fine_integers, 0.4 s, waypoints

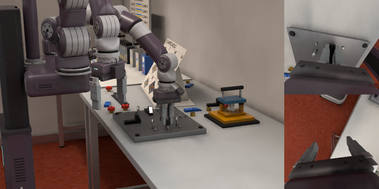R 113 -476 229, 0 -1 -100, 87 49 0, 94. L 396 -229 61, -1 0 -100, -100 2 1, 18. Base. Camera -204 -1737 592, 31 92 -26, 95 -32 -1
11319,-47614,22939,15794,27118,-64,9400,39607,-22856,6122,21962,-22355,-45,1758,0,0,0

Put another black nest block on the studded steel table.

11328,-47650,22917,15791,27113,-66,9400,39820,-22814,5722,21958,-22354,-46,15,0,5,4
